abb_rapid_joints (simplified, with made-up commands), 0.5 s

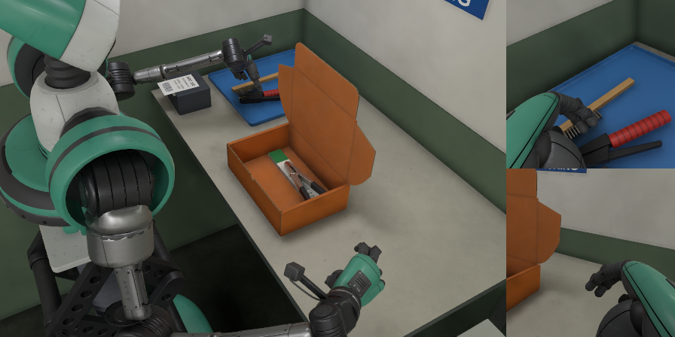R joints -10 19 44 110 87 -78 -27, 389 -377 141, 29 60 -74, 90 9 42, 66, tips 15 6 124, 24 87 126, 6 88 125, -10 40 66, -22 39 60. L joints 31 37 -25 93 5 -87 102, 584 360 85, 39 -10 -92, -25 -97 0, 51, tips 15 -14 124, 24 -79 126, 6 -80 125, -10 -40 66, -21 -39 59. Torso joints 330. Base. Camera -45 -823 957, 34 65 -68, 88 -47 -1
T_ROB_R: MoveAbsJ [-9.8,19.0,43.7,110.2,86.7,-78.3,-27.1], v10, fine, tool0;
T_ROB_R: g_MoveTo 66.0;
T_ROB_R: Set_thumb [15.0,6.4,124.3];
T_ROB_R: Set_index [23.8,87.2,125.5];
T_ROB_R: Set_middle [6.0,87.6,125.3];
T_ROB_R: Set_ring [-9.9,40.3,66.1];
T_ROB_R: Set_little [-21.6,39.1,59.7];
T_ROB_L: MoveAbsJ [30.9,36.8,-25.3,92.5,4.7,-86.5,102.1], v10, fine, tool0;
T_ROB_L: g_MoveTo 50.9;
T_ROB_L: Set_thumb [15.1,-13.7,124.4];
T_ROB_L: Set_index [23.8,-79.4,125.7];
T_ROB_L: Set_middle [6.2,-79.9,125.2];
T_ROB_L: Set_ring [-9.8,-40.1,65.8];
T_ROB_L: Set_little [-21.4,-38.9,59.4];
Set_torso [330.0];
Set_base [0.0,0.0,0.0];

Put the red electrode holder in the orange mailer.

T_ROB_R: MoveAbsJ [-9.7,19.1,43.8,110.3,86.7,-78.3,-26.9], v10, fine, tool0;
T_ROB_R: g_MoveTo 66.5;
T_ROB_R: Set_thumb [15.2,6.0,124.3];
T_ROB_R: Set_index [23.7,87.4,125.5];
T_ROB_R: Set_middle [6.0,87.8,125.3];
T_ROB_R: Set_ring [-10.0,40.1,66.6];
T_ROB_R: Set_little [-21.2,38.6,59.0];
T_ROB_L: MoveAbsJ [33.0,36.1,-25.9,88.9,3.5,-86.7,103.4], v40, fine, tool0;
T_ROB_L: g_MoveTo 50.8;
T_ROB_L: Set_thumb [15.2,-13.5,124.4];
T_ROB_L: Set_index [23.8,-78.6,125.7];
T_ROB_L: Set_middle [6.9,-80.1,125.2];
T_ROB_L: Set_ring [-9.8,-40.2,65.6];
T_ROB_L: Set_little [-20.7,-39.0,58.9];
Set_torso [329.2];
Set_base [0.0,-0.1,0.0];
